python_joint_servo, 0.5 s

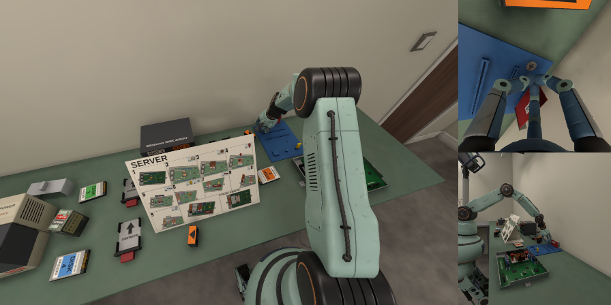R joints 17 48 81 25 21 -38, 660 -174 37, 43 0 -90, 90 1 43, 1, tips 0 -9 146, 7 4 146, -7 4 146. Torso joints 300. Base. Camera 43 189 695, 59 -17 -79, -27 -96 0
arm.servo_j([0.298, 0.846, 1.421, 0.433, 0.375, -0.667])
arm.gripper.move(0.001)
arm.move_thumb(0.000, -0.009, 0.146)
arm.move_index(0.007, 0.004, 0.146)
arm.move_middle(-0.007, 0.004, 0.146)
torso.move(0.300)
base.move(0.000, 0.000, 0.000)

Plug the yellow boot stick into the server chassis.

arm.servo_j([0.383, 0.727, 1.377, 0.412, 0.687, -0.949])
arm.gripper.move(0.028)
arm.move_thumb(0.000, -0.023, 0.146)
arm.move_index(0.019, 0.011, 0.147)
arm.move_middle(-0.019, 0.011, 0.146)
